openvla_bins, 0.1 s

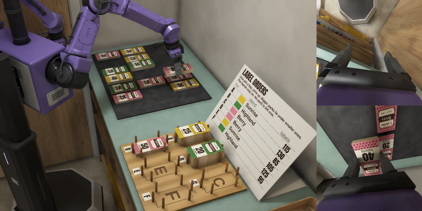R 83 -171 1617, 17 74 65, -31 -59 75, 57. L -492 -232 1752, 0 79 61, -64 -47 61, 94. Base. Camera 1831, 0 -79 -62

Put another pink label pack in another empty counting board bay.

131 140 113 128 128 128 128 128 128 128 128 128 128 255 128 128 128
